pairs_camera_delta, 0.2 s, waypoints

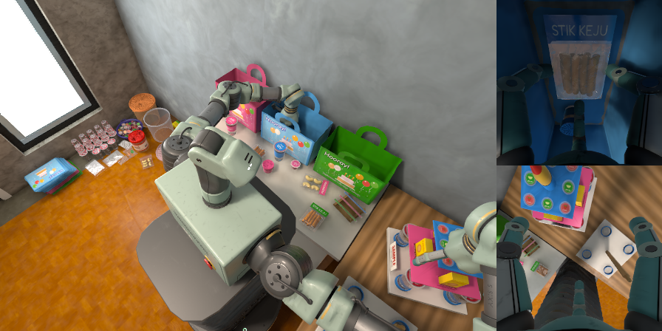R 498 231 636, 31 52 80, -53 79 -31, 142, tips 0 -82 147, 71 41 147, -71 41 147. L 190 -164 1307, 1 57 82, 19 -81 56, 74, tips 0 49 147, 42 -23 146, -34 -19 146. Base. Camera 1033, 0 -57 -82

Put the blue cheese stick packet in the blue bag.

R: position x=+0 y=+0 z=+0 rotation rx=+0.0 ry=+0.4 rz=+0.4 | L: position x=+0 y=+16 z=+24 rotation rx=+0.2 ry=+0.1 rz=-0.1 grip=-15 thumb thumb_x=+0 thumb_y=-4 thumb_z=+0 index index_x=-4 index_y=+5 index_z=+0 middle middle_x=-1 middle_y=+0 middle_z=+0 | base forward=+0 left=+0 turn_left=+0.0
